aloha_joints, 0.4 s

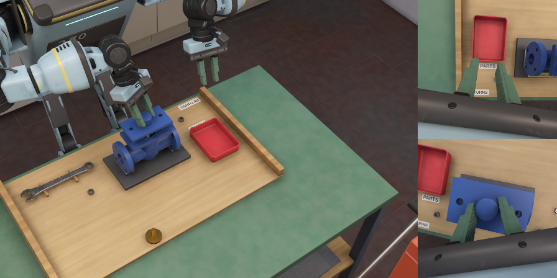R joints 127 26 -84 106 -100 84 56, 531 -39 192, 38 17 -91, 42 -91 0, 33. L joints 134 45 -86 115 -94 88 61, 515 179 216, 38 -5 -92, -16 -99 -1, 26. Torso joints 392. Base. Camera 1468 -558 1341, -52 41 -75, 57 82 5
[2.332, 0.791, -1.506, 2.008, -1.634, 1.539, 1.057, 0.24, 2.220, 0.450, -1.465, 1.846, -1.743, 1.461, 0.983, 0.30, 0.392, 0.000, 0.000, 0.000]

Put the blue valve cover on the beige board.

[2.332, 0.792, -1.506, 2.010, -1.634, 1.539, 1.058, 0.24, 2.239, 0.531, -1.440, 1.813, -1.714, 1.489, 0.927, 0.00, 0.392, 0.000, 0.000, 0.000]
